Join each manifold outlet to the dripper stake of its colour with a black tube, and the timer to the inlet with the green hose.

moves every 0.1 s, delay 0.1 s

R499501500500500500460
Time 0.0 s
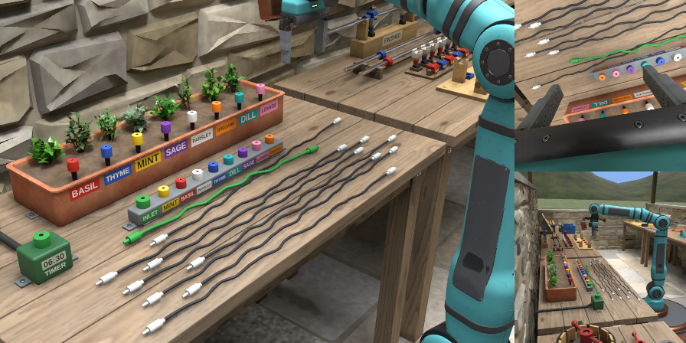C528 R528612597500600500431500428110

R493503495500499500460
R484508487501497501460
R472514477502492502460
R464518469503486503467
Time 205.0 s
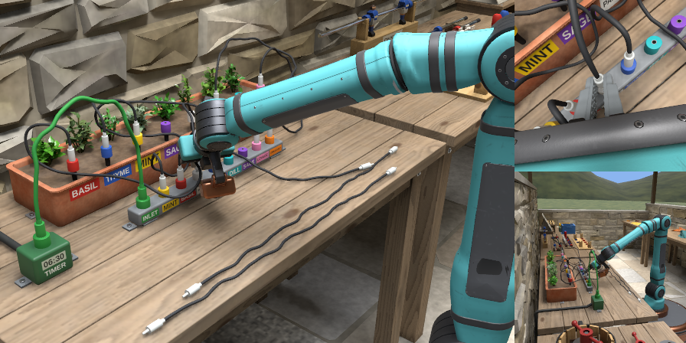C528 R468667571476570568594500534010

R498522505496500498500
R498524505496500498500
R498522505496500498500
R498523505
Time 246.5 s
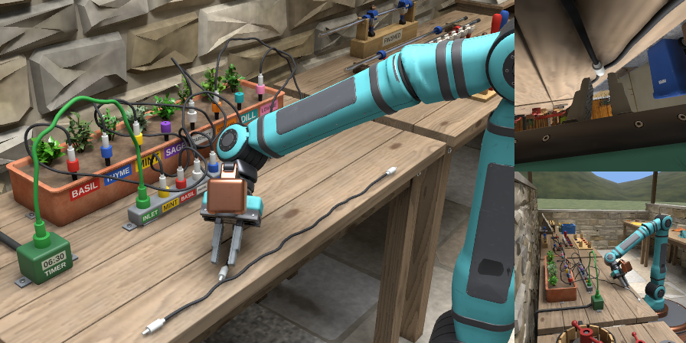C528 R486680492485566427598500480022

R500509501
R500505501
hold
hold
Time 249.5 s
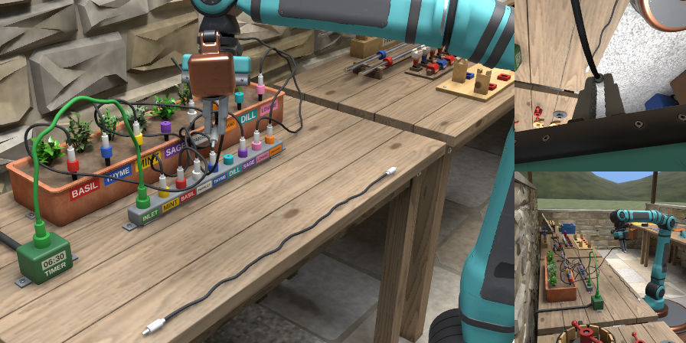C528 R482613504497597475600501492012

R477487569520496498500
R476496572520496498500
R476500574521496499500
R476502574521496499500
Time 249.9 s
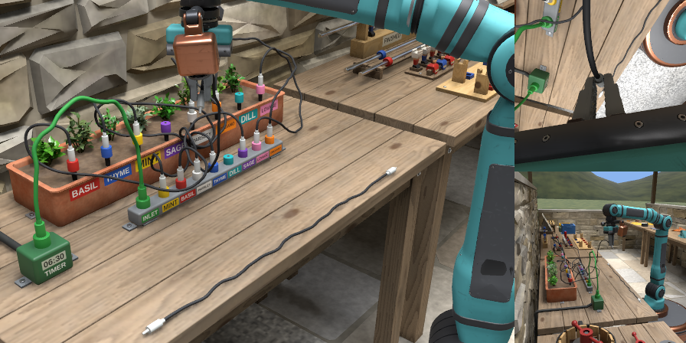C528 R474609527500600497600500496012

R476502574521496500500
R476502574521496500500
R476502574521495500500
R476503574521495500500
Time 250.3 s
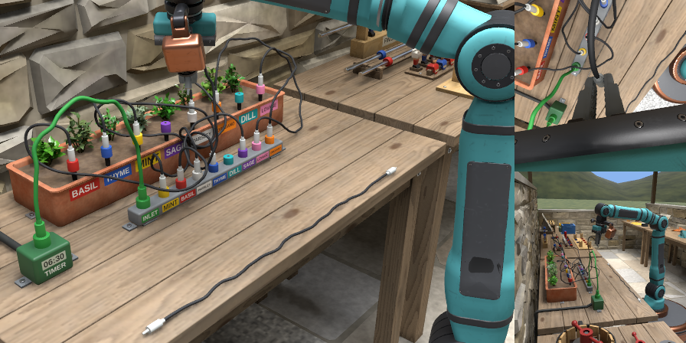C528 R466609551499598521600501501012

R476503574521495500500
R476504574521496501500
R476506574521496501500
R477511572521495501500
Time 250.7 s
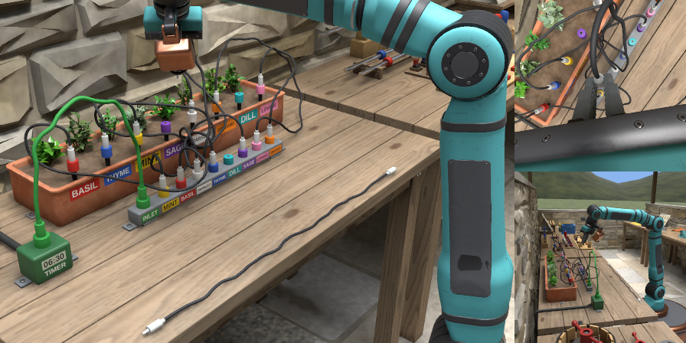C528 R458609576497590543600500506012

R479522568520495501500
R481534561520495502500
R484549548518496502500
R488559534516496502500
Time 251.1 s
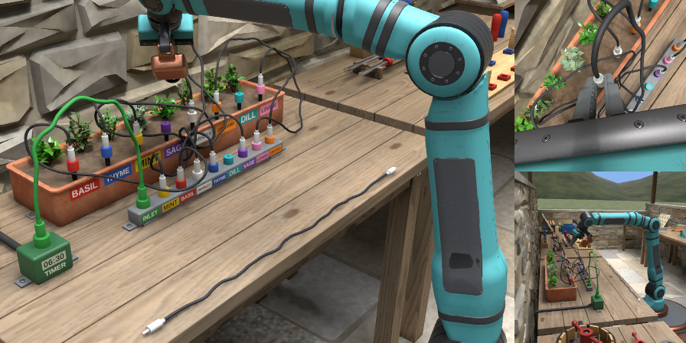C528 R451618596493578563599500511012

R493563520511497501500
R497561509507498501500
R499551503
R500539501501499500500
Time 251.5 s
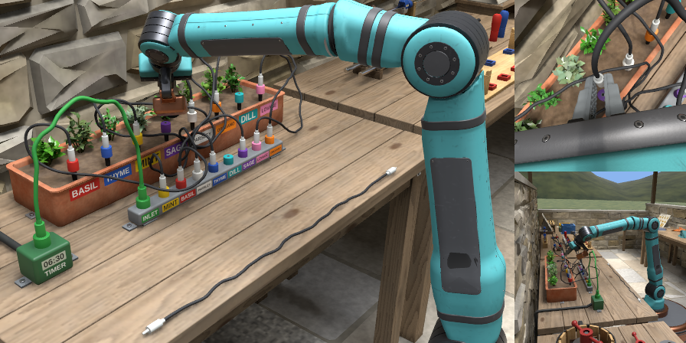C528 R450637601490570571599500513012

R500524501
hold
R500505501
hold
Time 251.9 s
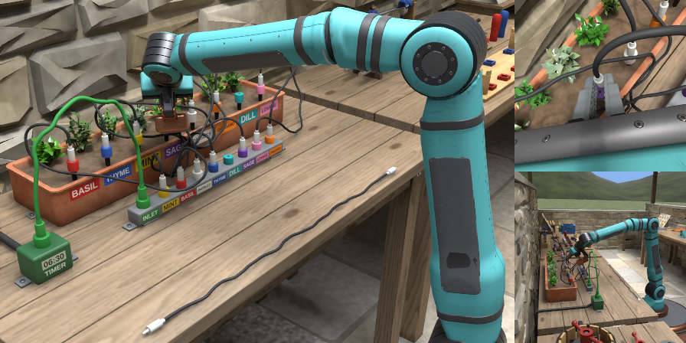C528 R450643601490570570599500514012

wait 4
R500502501
hold
hold
hold
R496505499499500500500
R493508496498500500500
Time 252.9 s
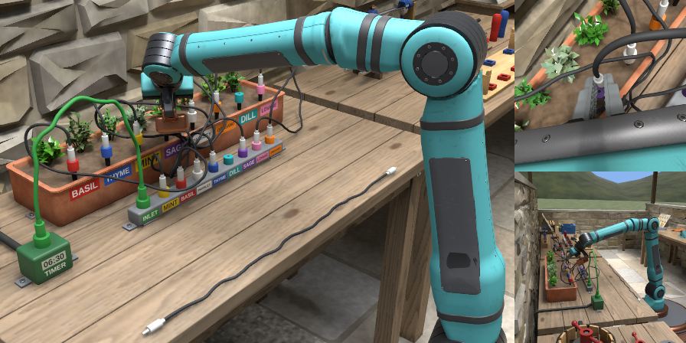C528 R450643601490570570599500514012

R492512496
R494512497
R497511500
R499508501
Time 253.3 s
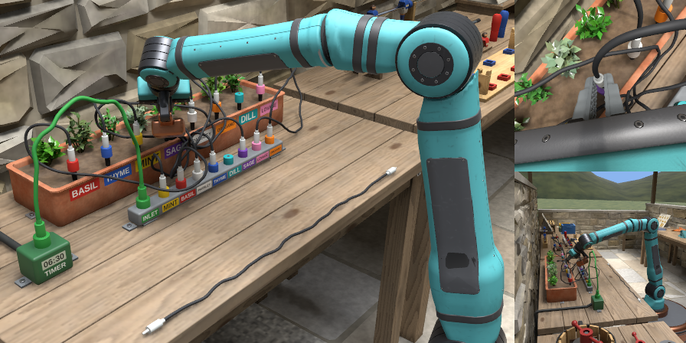C528 R448646600490571569599500514012

R500508501499500499500
R500509502
R499513502498500499500
R499516503497500500500
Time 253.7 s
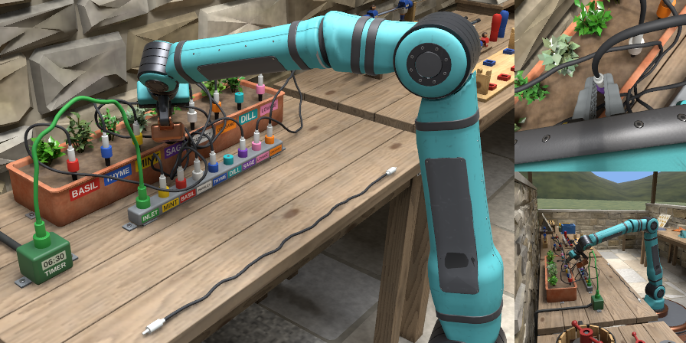C528 R448648600491572569599500514012

R499521504496500500500
R499523505495500499500
R499526505
R499527505494500498500
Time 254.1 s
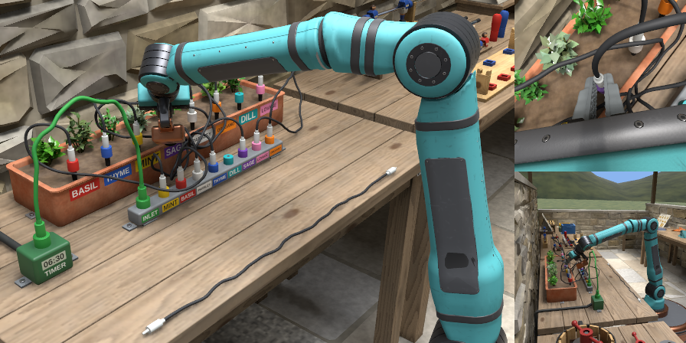C528 R448650600490573568599501514012

R499523505
R499521504495500499500
R499512502498500499500
R500502500501500499500
